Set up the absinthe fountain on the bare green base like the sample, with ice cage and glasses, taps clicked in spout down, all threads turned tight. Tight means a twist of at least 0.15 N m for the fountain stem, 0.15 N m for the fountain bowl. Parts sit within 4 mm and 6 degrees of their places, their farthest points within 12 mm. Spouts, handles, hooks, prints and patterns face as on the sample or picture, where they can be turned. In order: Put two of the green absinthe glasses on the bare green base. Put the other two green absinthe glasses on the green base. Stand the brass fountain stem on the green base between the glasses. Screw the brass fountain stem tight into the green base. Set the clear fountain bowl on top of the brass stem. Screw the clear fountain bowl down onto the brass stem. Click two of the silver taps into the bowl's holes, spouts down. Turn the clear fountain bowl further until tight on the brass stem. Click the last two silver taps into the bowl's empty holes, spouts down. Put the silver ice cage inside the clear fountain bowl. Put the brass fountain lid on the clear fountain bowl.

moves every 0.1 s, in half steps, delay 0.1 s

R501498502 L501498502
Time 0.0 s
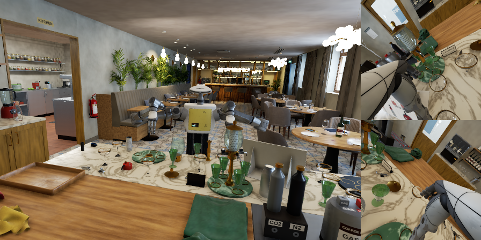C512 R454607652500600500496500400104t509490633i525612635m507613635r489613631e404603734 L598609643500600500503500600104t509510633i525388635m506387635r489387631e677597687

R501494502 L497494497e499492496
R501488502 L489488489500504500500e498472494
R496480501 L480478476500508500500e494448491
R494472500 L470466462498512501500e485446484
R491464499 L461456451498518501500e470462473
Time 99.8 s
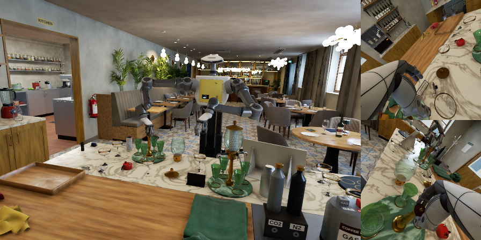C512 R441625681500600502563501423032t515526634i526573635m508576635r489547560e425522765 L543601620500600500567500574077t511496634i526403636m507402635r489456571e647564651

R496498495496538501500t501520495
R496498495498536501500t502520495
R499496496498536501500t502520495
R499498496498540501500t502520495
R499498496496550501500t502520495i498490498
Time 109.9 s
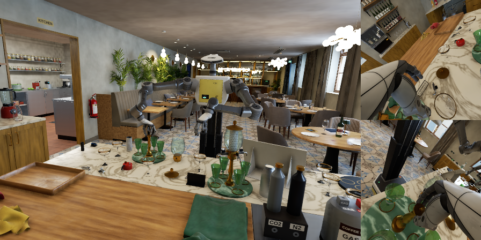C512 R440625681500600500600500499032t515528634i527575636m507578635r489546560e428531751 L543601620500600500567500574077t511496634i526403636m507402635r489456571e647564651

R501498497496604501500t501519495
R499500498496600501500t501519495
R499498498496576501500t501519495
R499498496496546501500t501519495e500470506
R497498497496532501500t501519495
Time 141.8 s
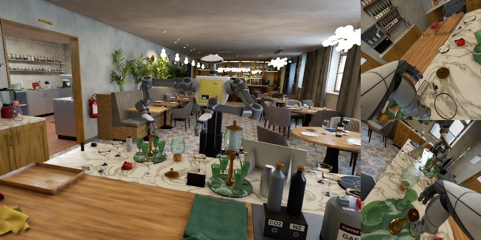C512 R444617681500600500580500440055t513515634i526587635m507587635r489544571e425519768 L543601620500600500567500574077t511496634i526403636m507402635r489456571e648564651

hold
R503502501
R503508501
R503516501
R503524501501500502500
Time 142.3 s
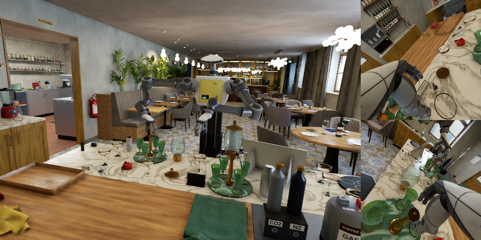C512 R444618681500600500580499440055t513515634i526587635m507587635r489544571e425520767 L543601620500600500567500574077t511496634i526403636m507402635r489456571e648564651

R503526501
R503520501
R503516501
R503512503
R503506503
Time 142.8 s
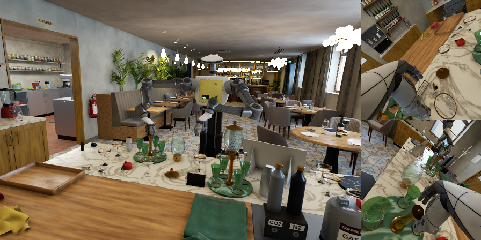C512 R444624681500600500580500440055t513515634i526587635m507587635r489544571e425524766 L543601620500600500567500574077t511496634i526403636m507402635r489456571e648564651

hold
R503498501
hold
Rt500502500
Rt501505500i500496500m500496500
Rt501506500i500495500m500495500
hold
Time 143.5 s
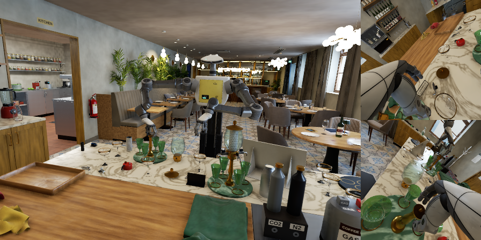C512 R444626681500600500580500440051t513518634i526585635m507585635r489544571e425525765 L543601620500600500567500574077t511496634i526403636m507402635r489456571e648564651

Rt501504500i500495500m500495500
Ri500495500m500495500
Rt500503500i500495500
Rt500503500i500495500m500495500
Rt501503500i500495500m500496500
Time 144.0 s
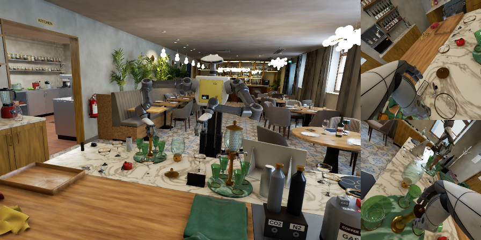C512 R444626681500600500580500440039t514523634i526577635m507578635r489544571e425525765 L543601620500600500567500574077t511496634i526403636m507402635r489456571e648564651

Rt500499500i500495500m500496500
Ri500495500m500501500
Rt500507499i499498499m500497499
Rt502519496i498493498m500492497r500500498
Rt502522495i498491497m500490497r500500497
Rt501517496i499492498m500493498r500500497
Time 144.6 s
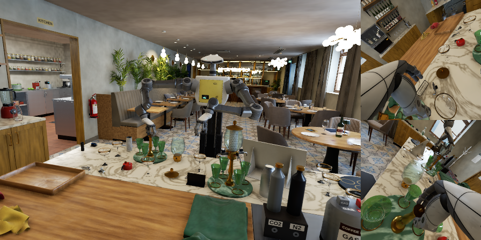C512 R444626681500600500580500440033t514525634i525573635m507575635r489544570e425525765 L543601620500600500567500574077t511496634i526403636m507402635r489456571e648564651

R504498500500512500500t501518495i499490497m500491497r500500497
R504496500500526500500t501519495r500500497
R503498501500536500500t501521495m499490497r500500497
R503498503500540500500t501524494i498489497m499489496r500501497
R503498503500536500500t502527493i498488497m499488496r500501497
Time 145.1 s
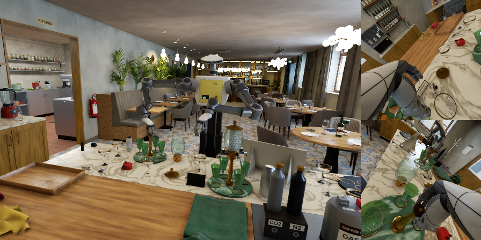C512 R444626681500600500567500425032t514525634i527572635m507574635r489544565e425522767 L543601620500600500567500574077t511496634i526403636m507402635r489456571e648564651

R503498501498530501500t502527492m500487495r500501497
R503498501498526501500t502527492r500501497
R500498500500526500500t502527492i497490497
R500498500500526500500t502527492r500501498
R500496500498526501500t502527492r500501499
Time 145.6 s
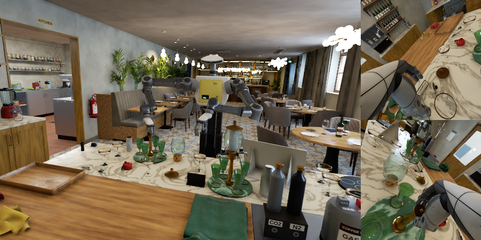C512 R445626682500600501546501411031t514526634i527570634m508575635r489546561e425519770 L543601620500600500567500574077t511496634i526403636m507402635r489456571e647564651

R499498498498522501500t502526492m498485495
R497498499498516501500t502526492i498492498
R497496499500512500500t502526492i498493498
R495496498500510500500t502526492
R495498498499510503500t501526492
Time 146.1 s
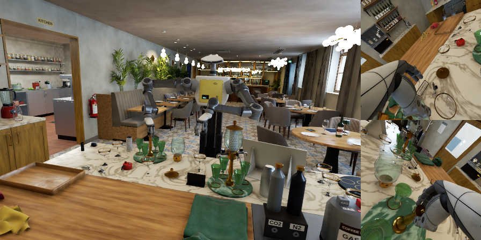C512 R445626682501600501533500406029t515526634i526568634m507576635r489546560e425523775 L543601620500600500567500574077t511496634i526403636m507402635r489456571e647564651

R495498498499510503500t501526492
R495496498500514500500t501526492i498494498
R495498498500522500500t501525492m499484494
R493498498501526502500t501525492i498495498
R491496499499526503500t501525492
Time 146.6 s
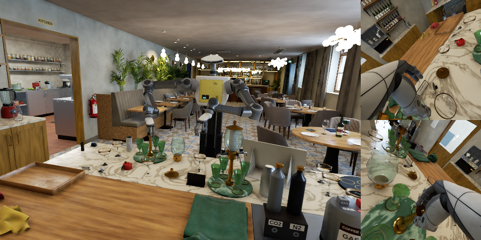C512 R446626682501600500522500402028t515527633i526567634m507576635r489546560e426528778 L543601620500600500567500574077t511496634i526403636m507402635r489456571e647564651

R490496497499526503500t501525493
R491496499501528502500t501525493i499496499
R488496498501522502500t501524493
Rt500524492m499483493
R489498500t500524492i499497499
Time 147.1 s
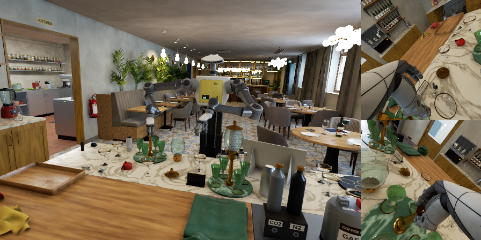C512 R446625681501600500503500400027t515528634i526567634m507576635r489546560e427534783 L543601620500600500567500574077t511496634i526403636m507402635r489456571e647564651

Rt500524492
Rt500524492
Rt500524492
Rt500524492
Rt500524492i499498499
Rt500524492
Rt500524492
Rt500524492
Rt500524492m498482493
R501498502500500500500t499524493
Rt499524493
Rt499524493
Rt499524493i500498500
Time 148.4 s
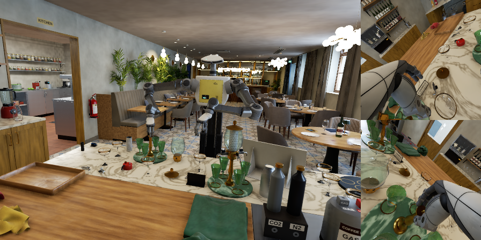C512 R446626681501600500504500400027t515528633i525567634m507576635r489546560e427535783 L543601620500600500567500574077t511496634i526403636m507402635r489456571e647564651

Rt499524493
R503498501500500500500t499523493
Rt499523493
Rt499527491i499495499m499479492
Rt499527491
